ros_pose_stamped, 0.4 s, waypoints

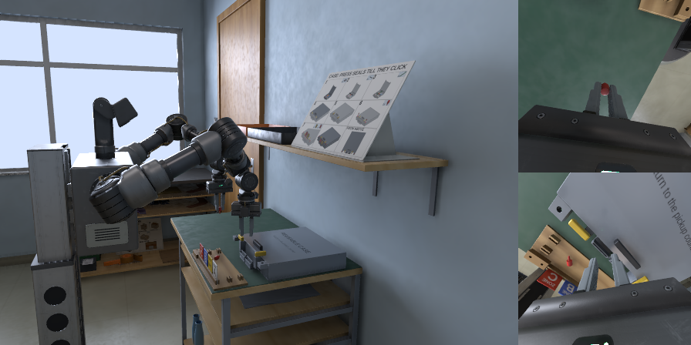R 542 -25 898, 0 0 -100, 87 -49 0, 25. L 515 262 928, 0 0 -100, -100 0 0, 14. Base. Camera 70 -1346 1381, 36 92 -17, 93 -37 1
right_pose: {position: {x: 0.5419, y: -0.0253, z: 0.8976}, orientation: {x: 0.864, y: 0.503, z: 0.001, w: 0.001}}
right_gripper: {position: 0.0248}
left_pose: {position: {x: 0.5149, y: 0.2624, z: 0.9284}, orientation: {x: 0.707, y: -0.707, z: 0.000, w: 0.002}}
left_gripper: {position: 0.0143}
base: {forward: 0.0000, left: 0.0000, turn_left: 0.000}

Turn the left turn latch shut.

right_pose: {position: {x: 0.5403, y: 0.0090, z: 0.8916}, orientation: {x: 0.778, y: 0.628, z: 0.001, w: 0.000}}
left_pose: {position: {x: 0.5185, y: 0.2744, z: 0.9245}, orientation: {x: 0.707, y: -0.707, z: 0.001, w: 0.002}}
left_gripper: {position: 0.0092}
